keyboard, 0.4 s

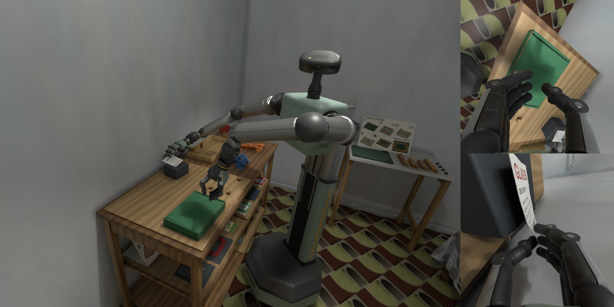R -367 684 1357, -58 31 -76, -18 -95 -25, 0, tips 0 -7 144, 23 4 146, 0 7 147, -23 4 145. L -62 597 828, -37 93 -2, -93 -37 -4, 14, tips 0 16 145, 23 -15 147, 0 -15 146, -23 -15 147. Base. Camera 798, 3 43 90, 100 -6 0

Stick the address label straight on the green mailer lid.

R> d8 r31 s4
